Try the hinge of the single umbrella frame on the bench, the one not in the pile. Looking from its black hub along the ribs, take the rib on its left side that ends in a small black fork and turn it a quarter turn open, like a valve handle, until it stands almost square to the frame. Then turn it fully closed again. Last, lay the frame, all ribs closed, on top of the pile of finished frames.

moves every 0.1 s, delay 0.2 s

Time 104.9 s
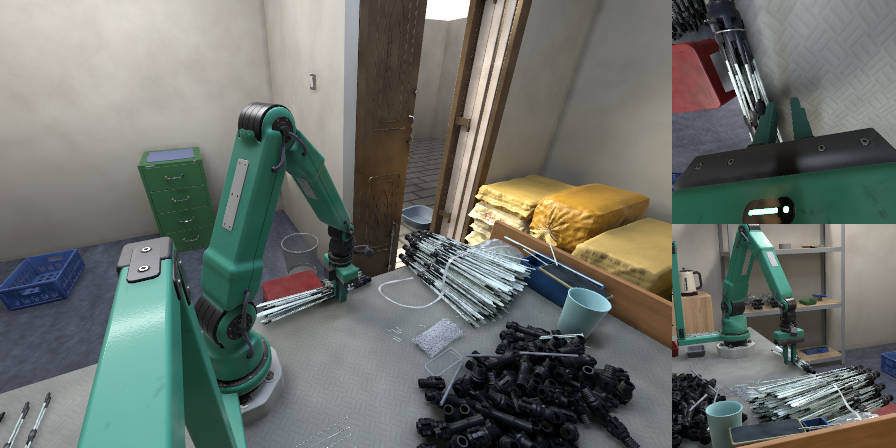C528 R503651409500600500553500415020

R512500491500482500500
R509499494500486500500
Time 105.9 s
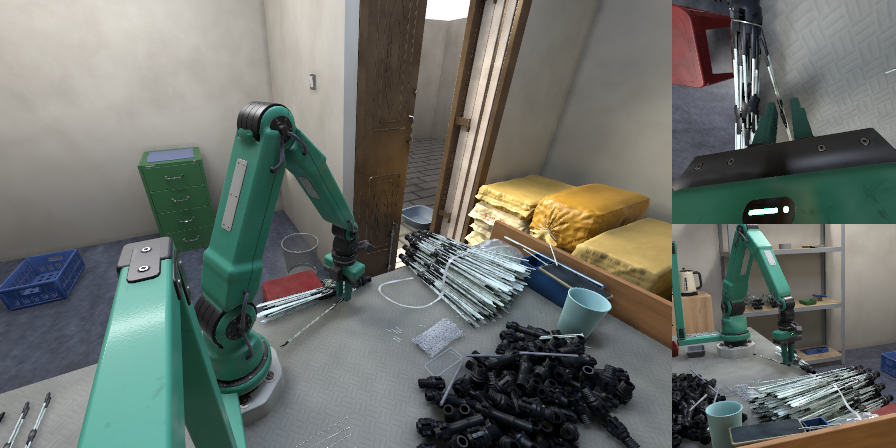C528 R504649409500600500574500433020

hold
hold
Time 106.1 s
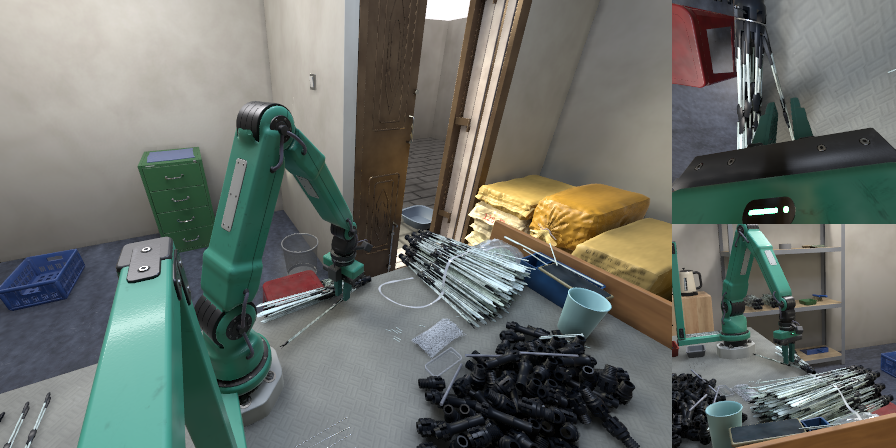C528 R504649409500600500574500433020

R500504500
R500508500500501500500
R500512500
R500513500
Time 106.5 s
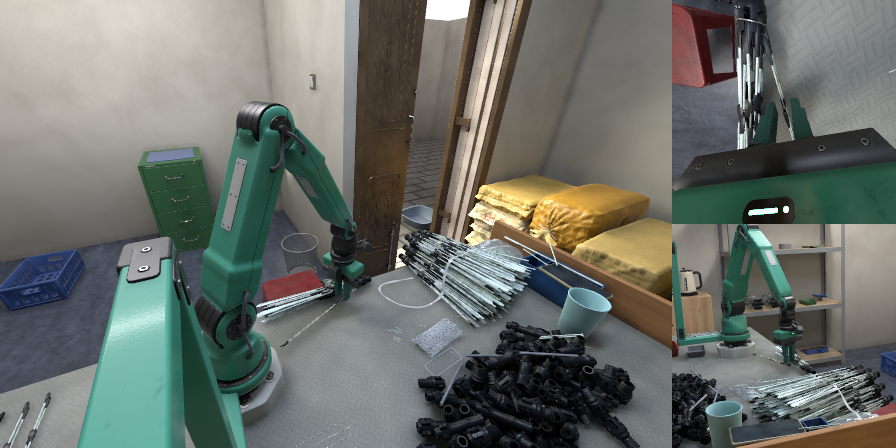C528 R504649409500600500574500433020

R500510500
hold
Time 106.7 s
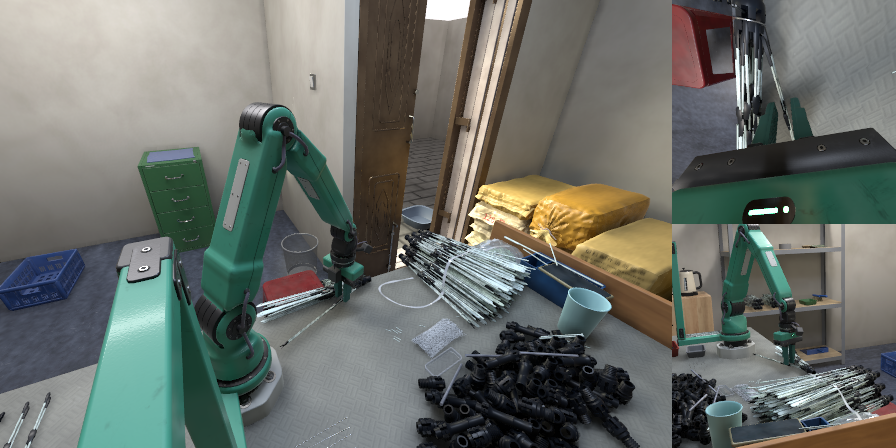C528 R504651409500600500574500432020

hold
R500500500500500500487
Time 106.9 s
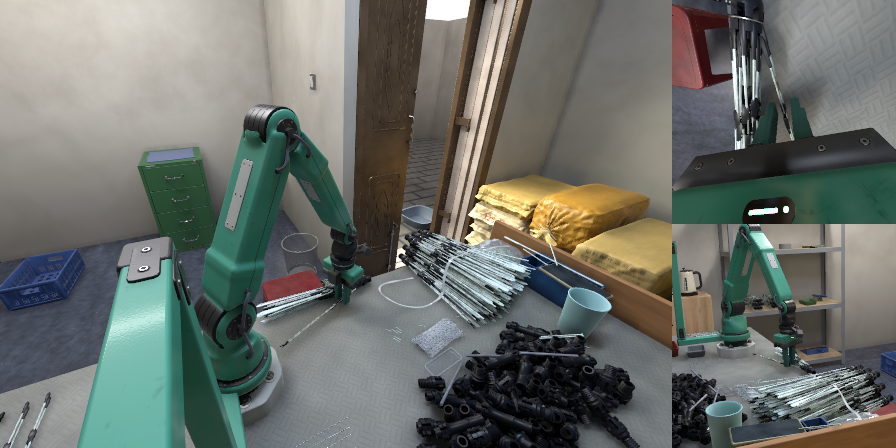C528 R504653409500600500573500432020

hold
hold
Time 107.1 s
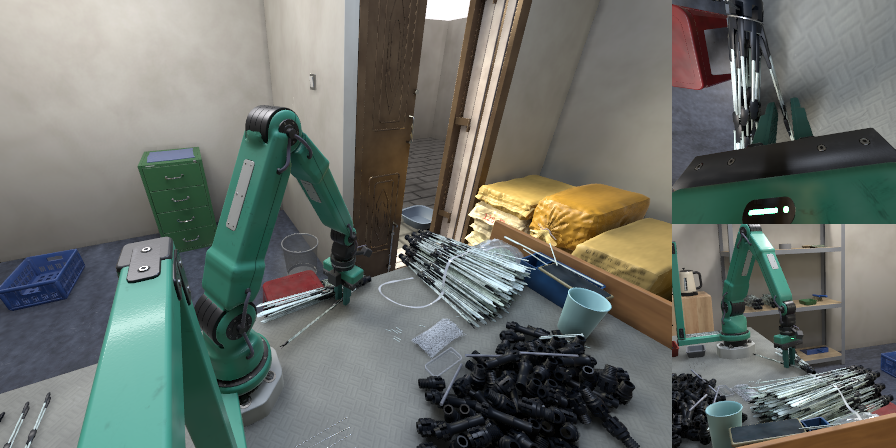C528 R504654409500600500573500432020

hold
R501500500500499500500
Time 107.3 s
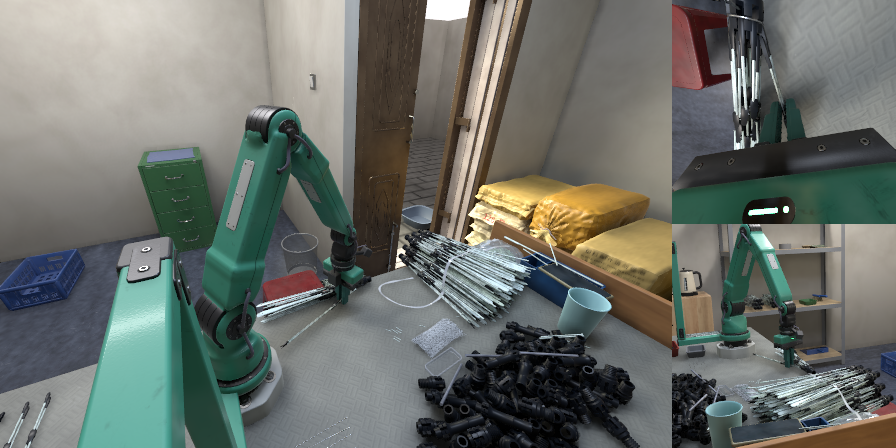C528 R504654409500600500573500432008

R503500498500496500497
R505500495500492500500
R508500491500487500500
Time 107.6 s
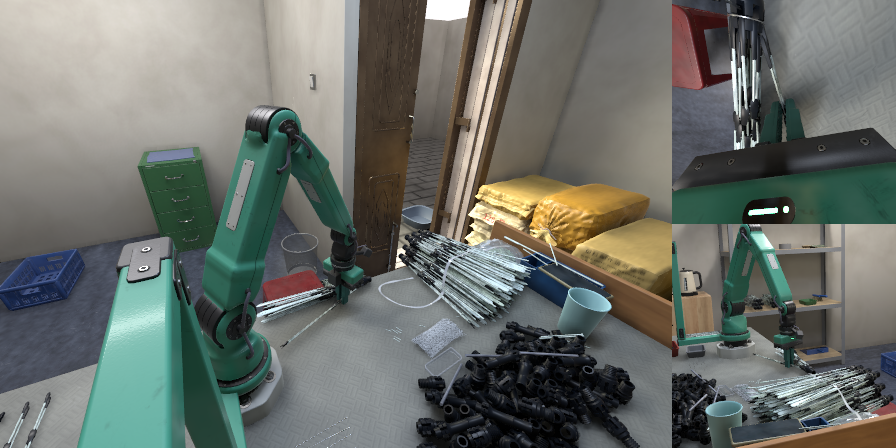C528 R504654409500600500574500432007

R510500487500483500500
R511500484500479500500
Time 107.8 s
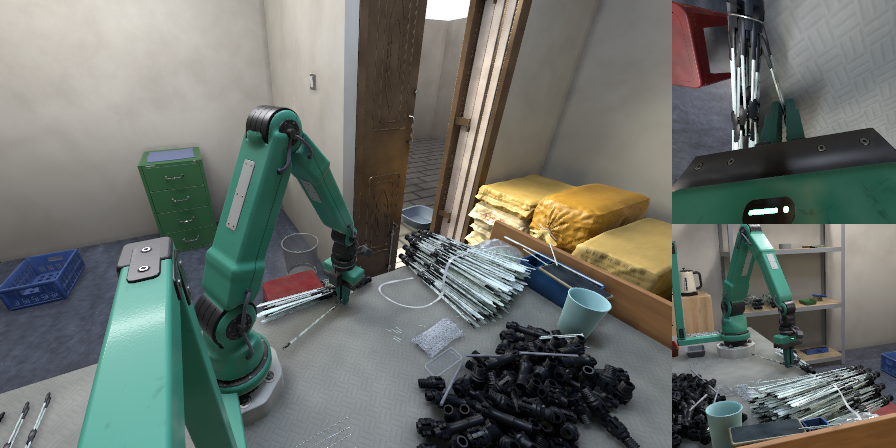C528 R505654409500600500576500435007

R512500482500478500500
R512500482500477500500
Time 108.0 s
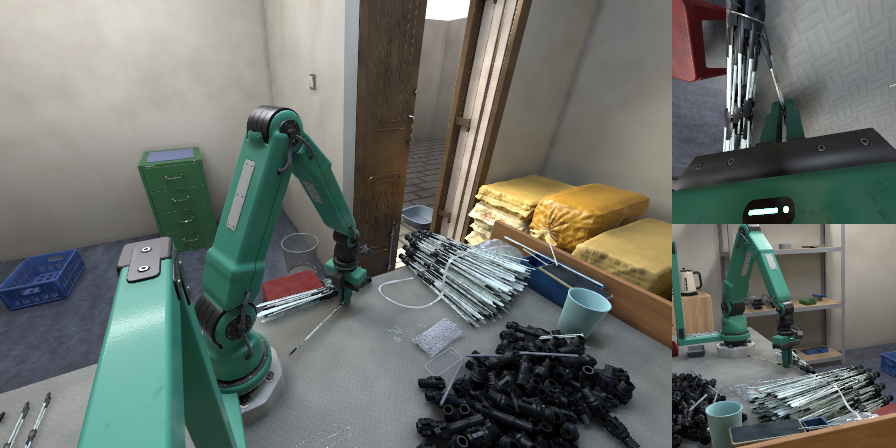C528 R506654407500600500581500442007

R513500482500477500500
R513500484500477500500
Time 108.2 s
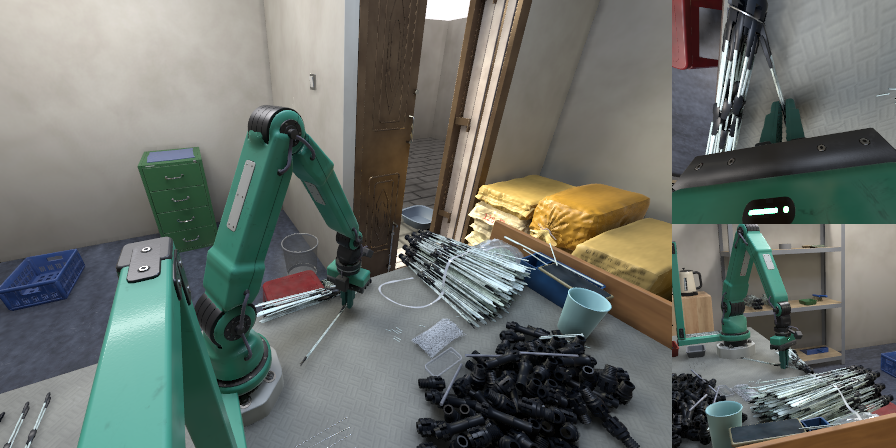C528 R508654404500600500588500452007

R514500486500478501500
R515500489500478501500
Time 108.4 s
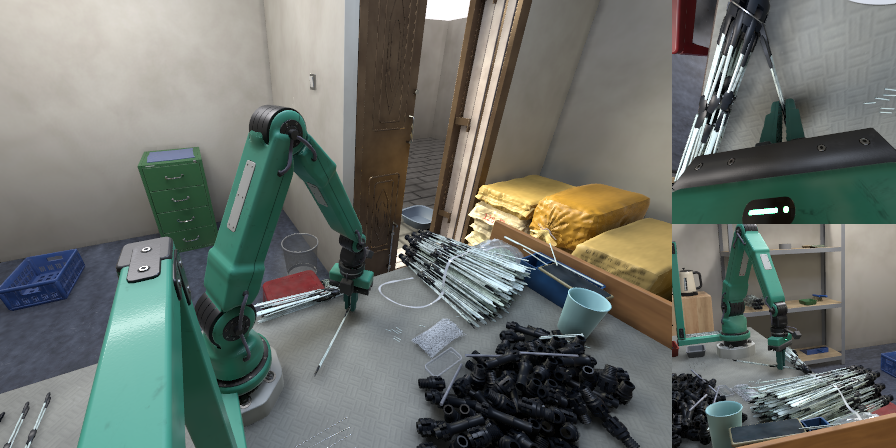C528 R510654401500600500593500464007

R516500492500478500500
R516500495500477500500
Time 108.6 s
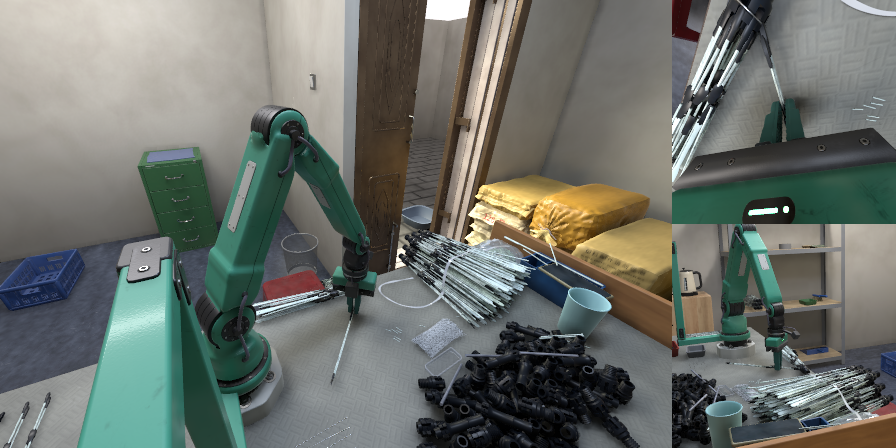C528 R512654399500600500597500476007

R517500498500477500500
R517500500500477500500
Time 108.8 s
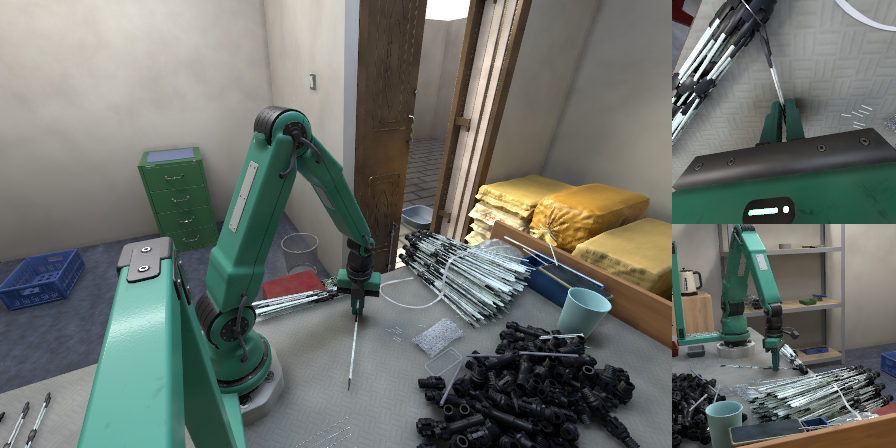C528 R515654397500600500599500488007

R518500501500478500500
R515500502500481500500
